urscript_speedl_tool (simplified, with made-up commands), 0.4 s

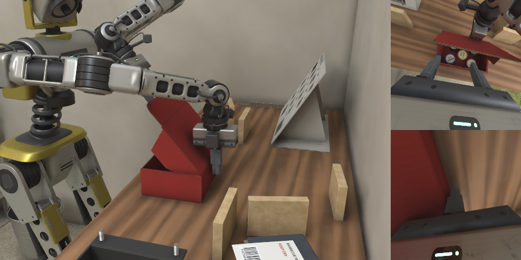R 58 463 967, 5 100 -1, 96 -5 -27, 0. L -113 291 1092, 63 76 -17, -27 0 -96, 70. Base. Camera 515, 0 34 94, 100 0 0

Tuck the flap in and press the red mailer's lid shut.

right: speedl(in_tool([0.000, 0.000, 0.000, 0.00, 0.00, 0.00]), a=5)
right: rq_move(254)
left: speedl(in_tool([0.040, 0.088, -0.034, 0.01, 0.19, 0.00]), a=5)
left: rq_move(94)
set_base([0.000, 0.000, 0.000])
